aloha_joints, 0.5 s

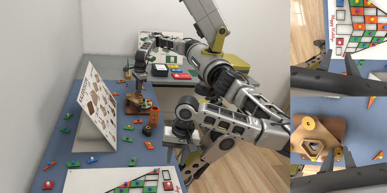R joints 83 58 -93 126 -98 85 -129, 345 -204 87, 0 0 -100, 31 -95 0, 24. L joints 106 102 -101 126 -90 96 -77, 280 416 152, 0 0 -100, 98 -21 0, 35. Torso joints 372. Base. Camera 489 899 675, -15 -86 -49, -99 12 9
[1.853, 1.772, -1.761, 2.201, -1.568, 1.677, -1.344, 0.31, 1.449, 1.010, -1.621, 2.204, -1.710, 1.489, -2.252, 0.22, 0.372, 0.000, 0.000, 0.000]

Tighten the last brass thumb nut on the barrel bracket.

[1.853, 1.772, -1.761, 2.201, -1.568, 1.677, -1.344, 0.31, 1.420, 1.015, -1.588, 2.205, -1.717, 1.499, -1.187, 0.13, 0.372, 0.000, 0.000, 0.000]
